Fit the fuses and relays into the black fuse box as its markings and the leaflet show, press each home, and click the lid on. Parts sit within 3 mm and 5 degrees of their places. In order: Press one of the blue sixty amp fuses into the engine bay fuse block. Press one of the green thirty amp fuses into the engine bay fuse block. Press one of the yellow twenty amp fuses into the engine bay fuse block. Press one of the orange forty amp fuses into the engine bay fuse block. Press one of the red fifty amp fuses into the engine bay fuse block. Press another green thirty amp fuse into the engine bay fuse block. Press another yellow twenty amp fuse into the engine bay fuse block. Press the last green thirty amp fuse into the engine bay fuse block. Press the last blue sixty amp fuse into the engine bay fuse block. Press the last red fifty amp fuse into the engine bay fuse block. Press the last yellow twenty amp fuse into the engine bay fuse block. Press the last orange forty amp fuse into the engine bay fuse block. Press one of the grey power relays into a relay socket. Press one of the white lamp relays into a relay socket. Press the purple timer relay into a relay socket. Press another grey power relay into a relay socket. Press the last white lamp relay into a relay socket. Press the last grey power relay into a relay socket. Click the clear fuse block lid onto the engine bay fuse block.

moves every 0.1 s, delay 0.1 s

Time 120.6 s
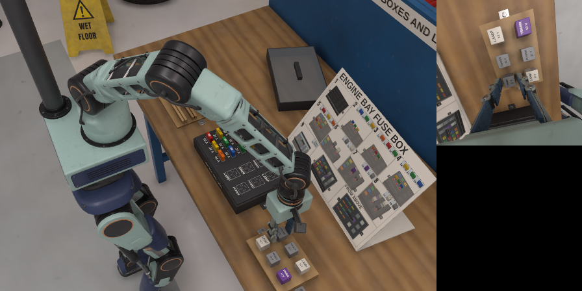C551 R540774397500600501411500454031e478642408

hold
hold
hold
R500496500
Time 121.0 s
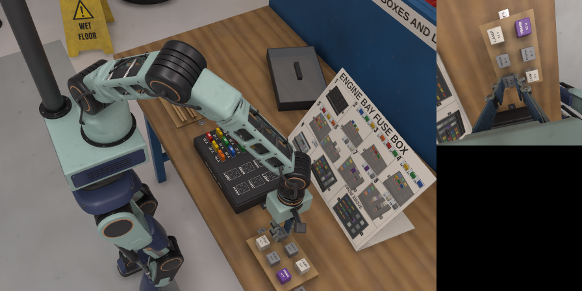C551 R540774397500600501411500454027e478642408

R500490500
R499481502
R499472506
R498467517
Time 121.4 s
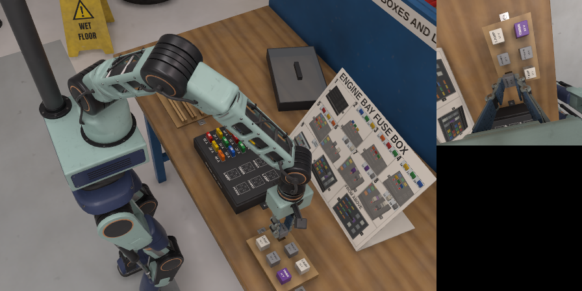C551 R539766398500600501411501454027e475638410

R495468532
R493474544
R492483550
R492492552500500500500
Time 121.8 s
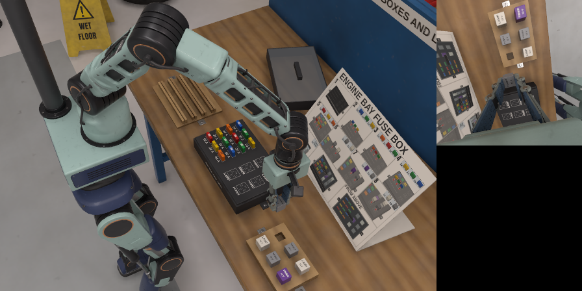C551 R536755418500600501411501454027e470627421

R492497554
R492500555
R492502553
R492505549500500500500
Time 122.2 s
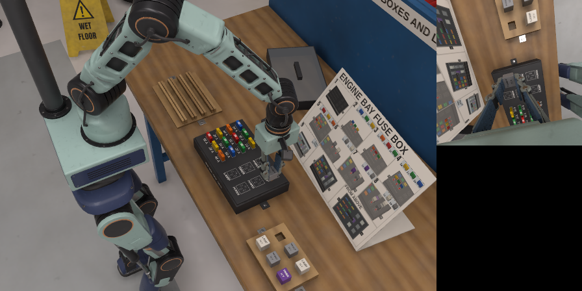C551 R533755439500600501411501454027e470623432

R493508544
R495511534
R496514524
R498514515
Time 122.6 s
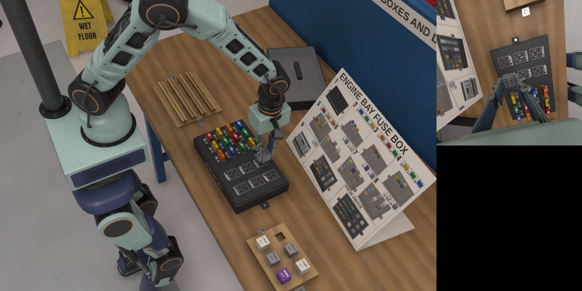C551 R530759454500600500411500454027e474623439

R499511507
R500507501
R500503500
hold
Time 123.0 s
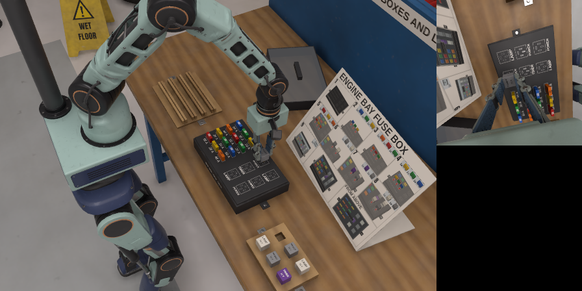C551 R530763456500600501411501454027e476625439

hold
hold
hold
R500502499
R501504499499500500500
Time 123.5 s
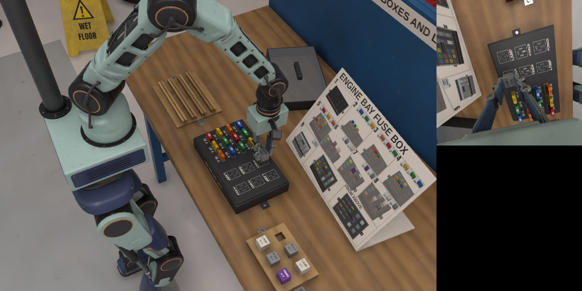C551 R530763456501600501411501454027e476625439

R501506499
R500506500
R500506500
R500507499
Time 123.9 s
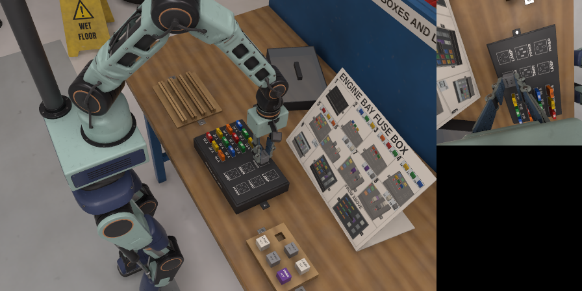C551 R530765456500600500411500454027e478626440

R501509499
R501510499
R501511499
R501510499
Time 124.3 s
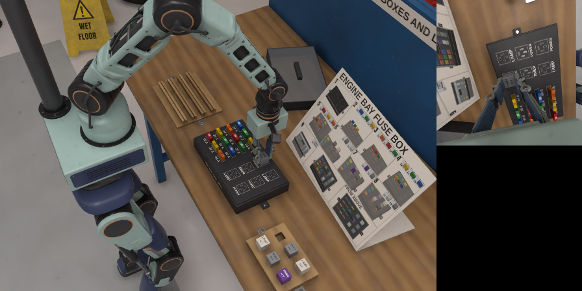C551 R530767456500600500411500454027e479627440

R500506499
R500504499
R500501499
R501499499
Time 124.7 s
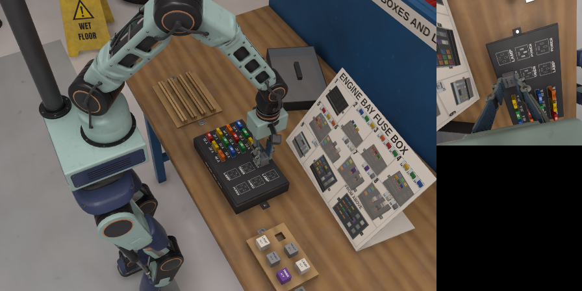C551 R530767456500600500411501454027e479627439

hold
hold
R500499499500500500510
R500499499500500500508
R500499500
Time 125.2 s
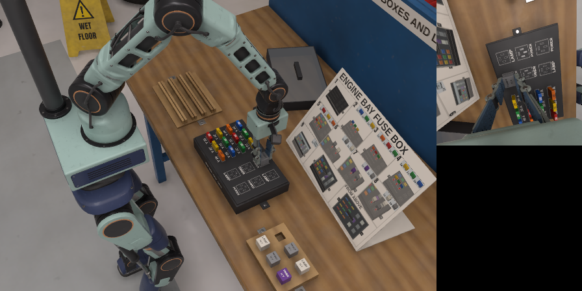C551 R530767456500600501411500454035e479627439

hold
R500497500
R500491500
R500483499
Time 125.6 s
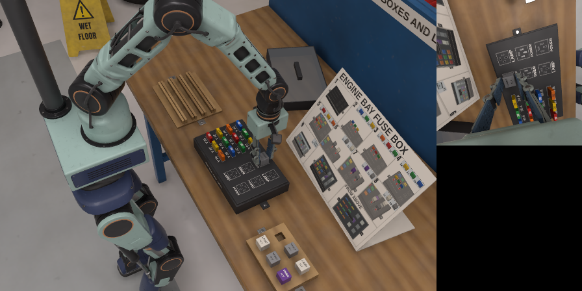C551 R530766456500600500411500454035e478626439

R500476497
R499476486500500500507
R498484467
R497493454
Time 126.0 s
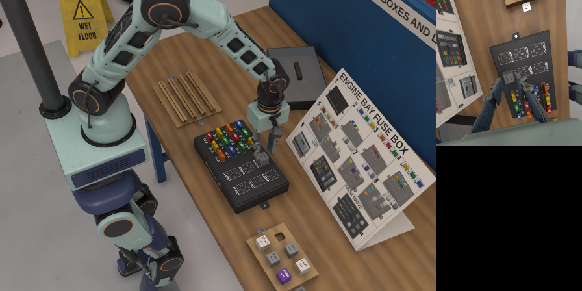C551 R530756449501600500411500454042e470622437

R498497450
R498498449
R497500448500500501500e492505473
R497501448e493507473
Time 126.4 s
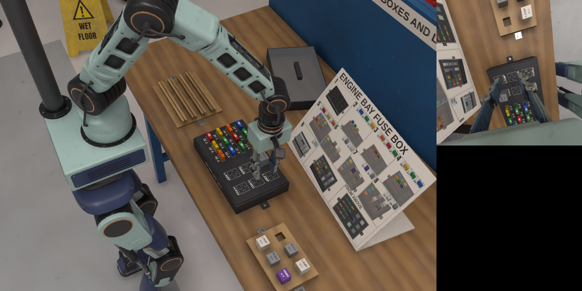C551 R529755429500600500411500454042e467623426

R498501447500500500500e494507476
R497503450
R497506452500500500500
R498509455
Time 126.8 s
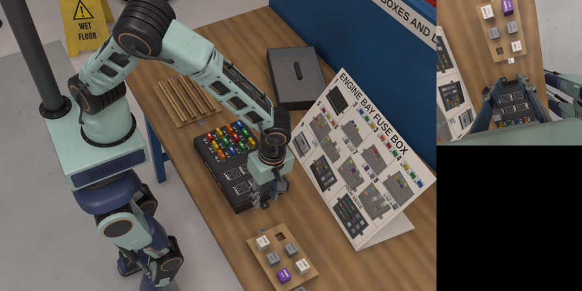C551 R528756407500600501411500454042e465627415

R498512463
R499515472
R500516482
R499515490
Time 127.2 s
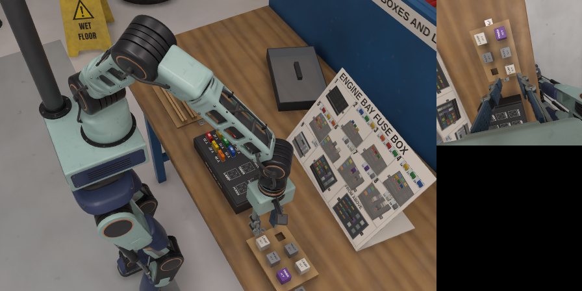C551 R527762392500600501411500454042e466632408

R500511496
R500507500500500500500
hold
hold
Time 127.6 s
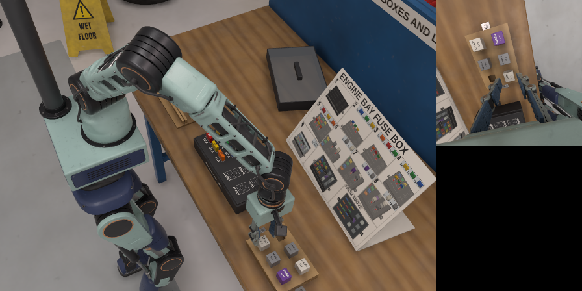C551 R527766390499600502411500454042e467634407

hold
hold
hold
R500507500
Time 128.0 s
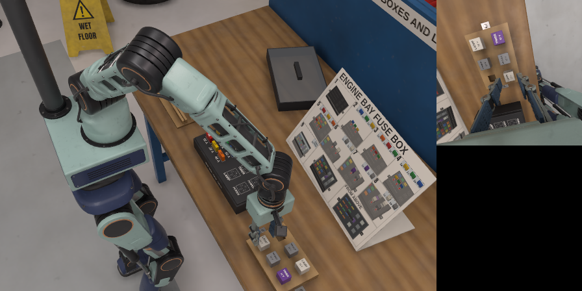C551 R527766390499600501411500454042e467634407

R500514499
R500516499
R500515500
R500511500
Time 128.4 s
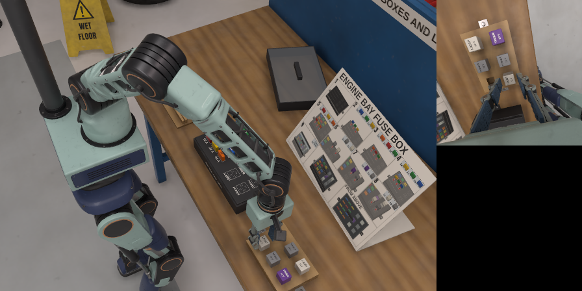C551 R527773390499600502411500454042e470637405

R500507500
hold
hold
R500500501499500500460
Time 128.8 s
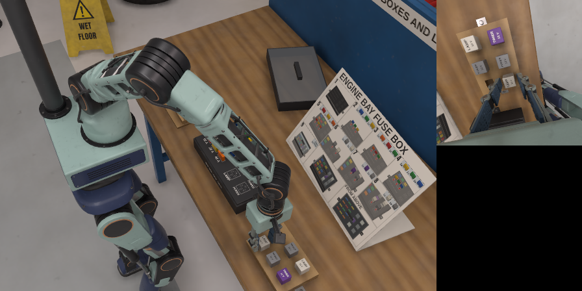C551 R527774390499600501411500454042e471638405

R500500501499500500460
R500500500500500500460
hold
hold
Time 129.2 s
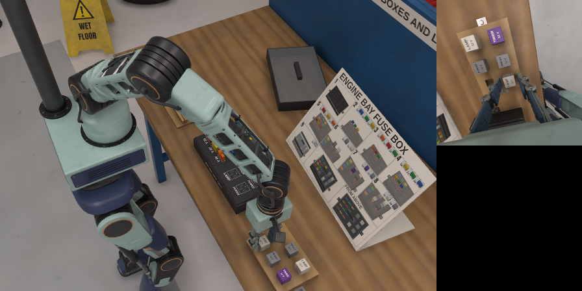C551 R527774390499600501411500454040e471638405

R500500500500500500460
hold
hold
R500499500
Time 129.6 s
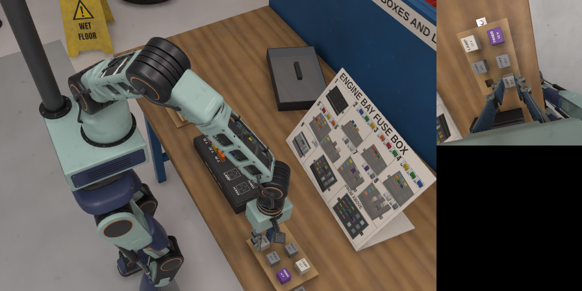C551 R527774390499600501411500454027e471638405

R500494500
R500487501
R501478503
R502470508
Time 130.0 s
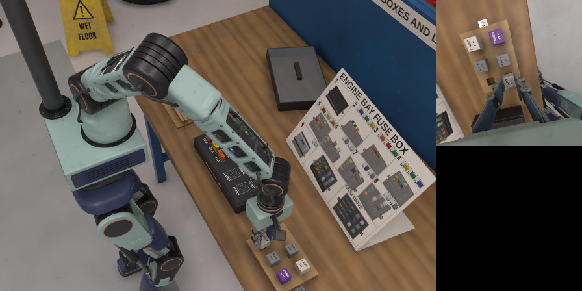C551 R527767391500600501411500454027e469635407

R503467520500500500500
R505469532
R508478542500500500500
R510486548
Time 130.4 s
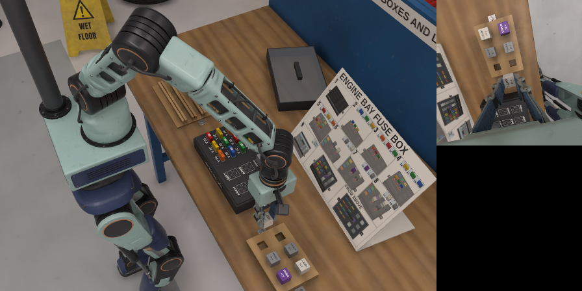C551 R529756403500600500411501454027e465627416

R509494551
R509498551
R509502550500500500500
R509504548
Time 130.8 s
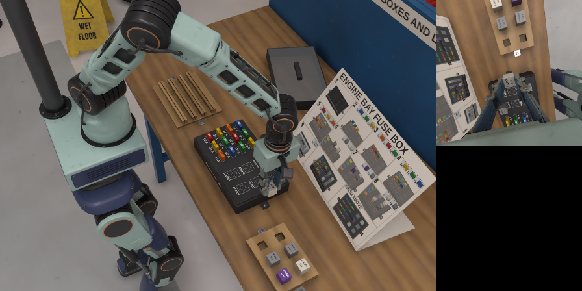C551 R533754426500600500411500454027e469624426

R508507542
R507510535
R505513525
R503514516500500499500
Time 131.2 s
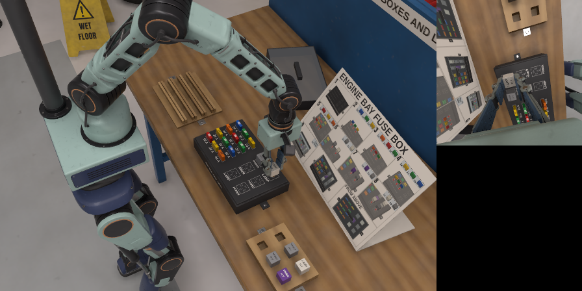C551 R536759441500600500411500454027e475626432

R502512509
R500509504
R500505500
hold
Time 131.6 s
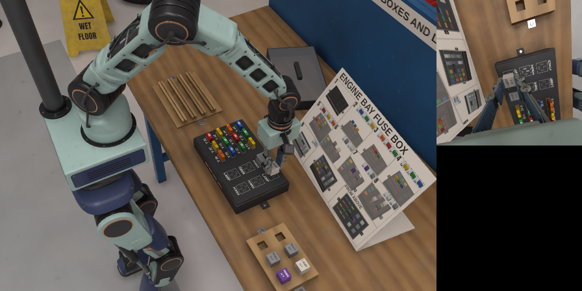C551 R537763443501600500411501454027e477628433

hold
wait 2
R500501500
R500503500500500501500
R500506500
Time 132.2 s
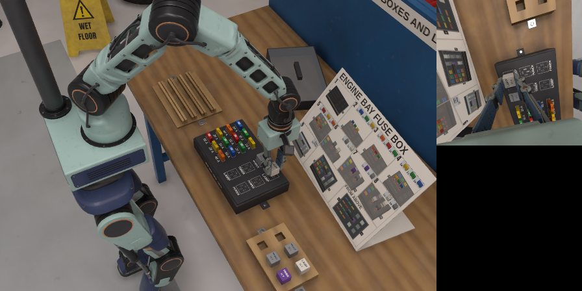C551 R537763443500600500411500454027e478628432

R501506500
R500506500
R500507500
R500509500
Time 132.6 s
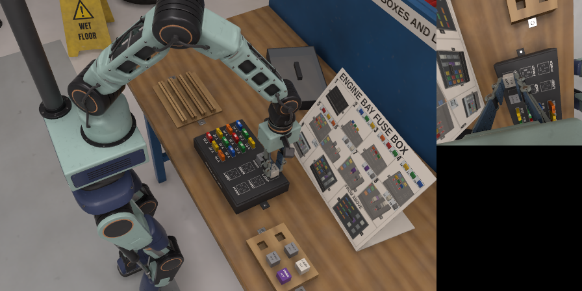C551 R537766443500600500411500454027e480630432

R500510500
R500511500
R500511500
R500506500
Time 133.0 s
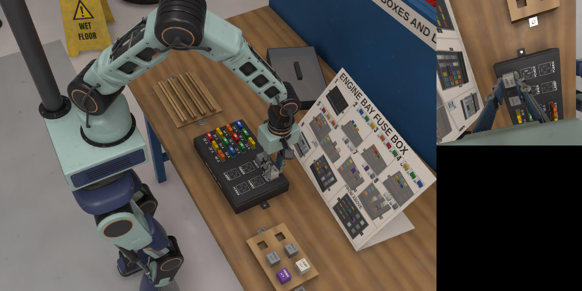C551 R537767443500600500411500454027e481631432

R500503500
R500501500
R500499500
hold
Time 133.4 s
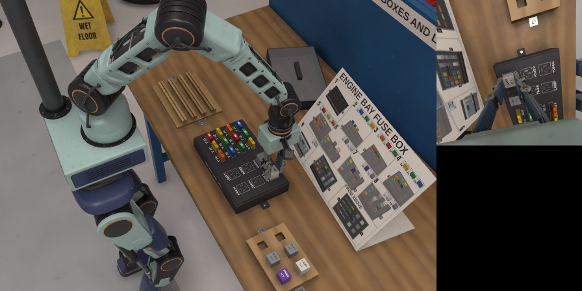C551 R537767443500600500411500454027e480630432

R500498500
hold
hold
R500500500
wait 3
R500500500500500500510
R500500500500500500508
hold
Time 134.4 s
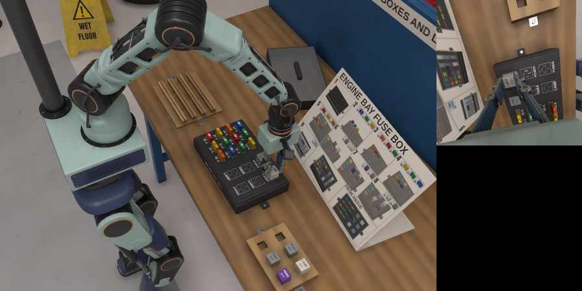C551 R537767443500600500411500454030e480631432

hold
R500497500
R500491500
R500484497
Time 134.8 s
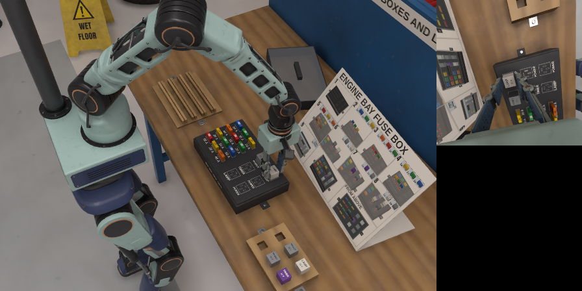C551 R537765443500600500411500454035e479630432

R500479489
R501480477500500500507
R501486461
R501493450
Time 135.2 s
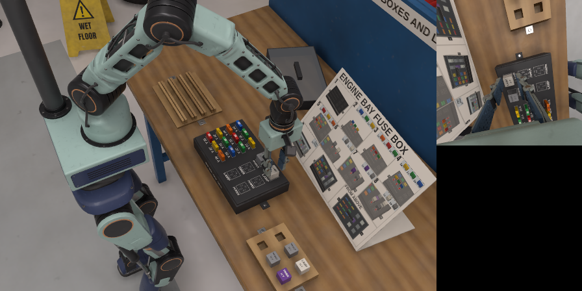C551 R537758436500600500411500454037e474627428

R501497445
R501499445
R501500445
R502500445500500500500
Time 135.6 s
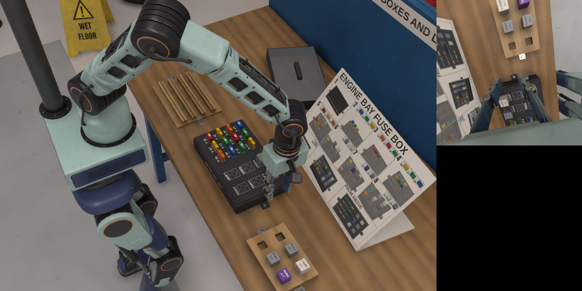C551 R538756412500600500411500454042e471630418

R502501445
R502502445
R502503446
R501506448
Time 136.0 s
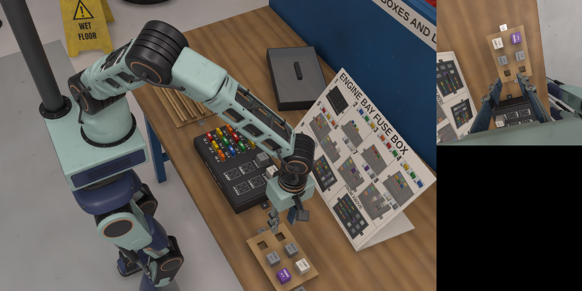C551 R539757388500600501411500454042e470636407

R501509455500500500500
R501512464
R501515474
R500515484
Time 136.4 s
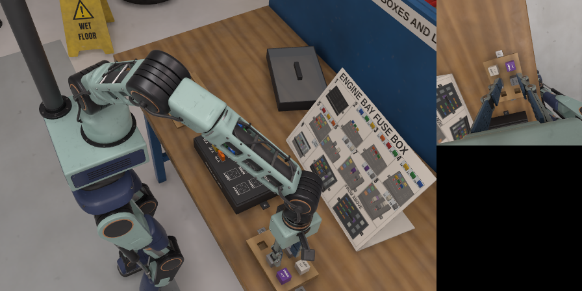C551 R539761370499600502411500454042e472645399

R500512493
R500508498
hold
R501501500
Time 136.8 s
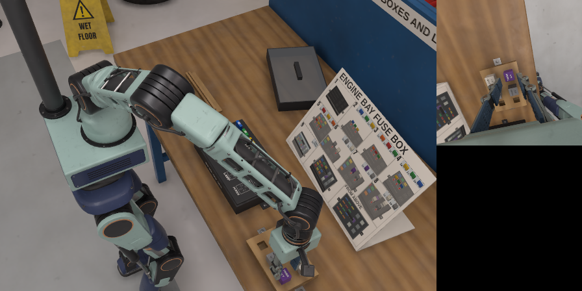C551 R539766367499600501411500454042e473648397

R500500500
hold
hold
R500507500
R500514500
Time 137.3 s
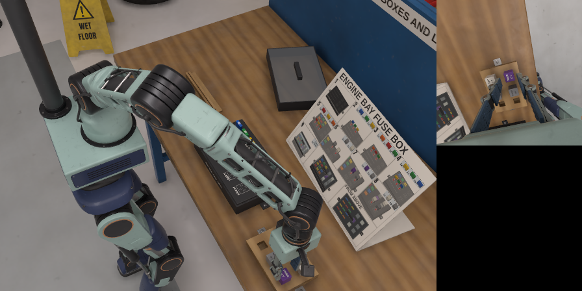C551 R539767367500600501411500454042e473648397

R500517500
R500515500
R500511500
R500507500
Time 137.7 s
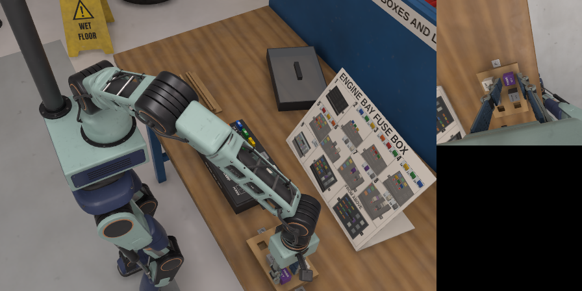C551 R539773367500600501411500454042e475651396

hold
hold
R500500500500500500460
R500500500500500500460
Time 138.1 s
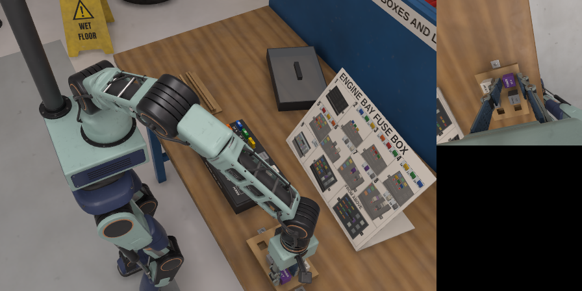C551 R539774367500600501411500454042e475652396

R500500500500500500460
R500500500500500500466
hold
hold
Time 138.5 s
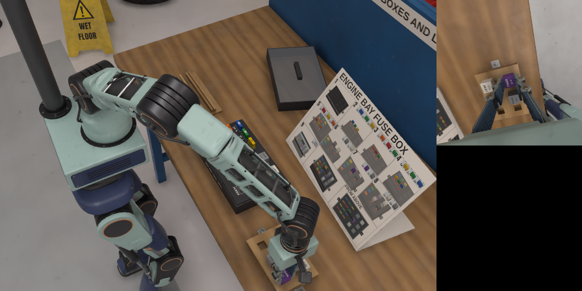C551 R539774367500600501411500454027e475652396

R500499500
R500494500
R500488501
R499479503
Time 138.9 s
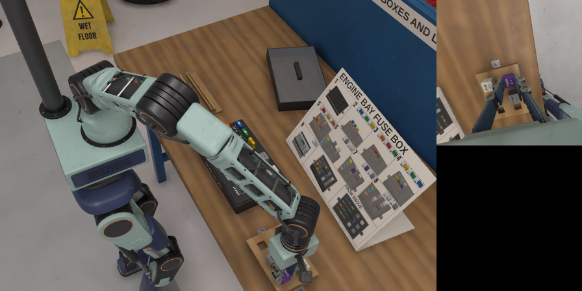C551 R539772367500600501411500454027e474650396

R498472507
R496469519
R493470530
R490477540500500500500
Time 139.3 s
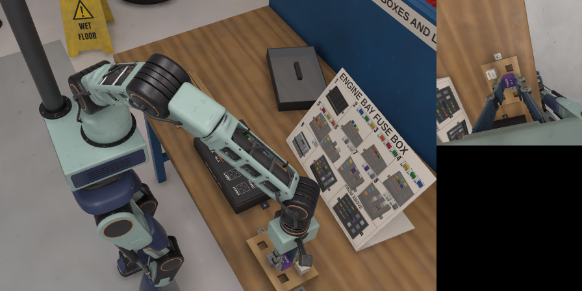C551 R537759375500600500411500454027e470640402

R489484546
R489491549
R489495549
R489498549
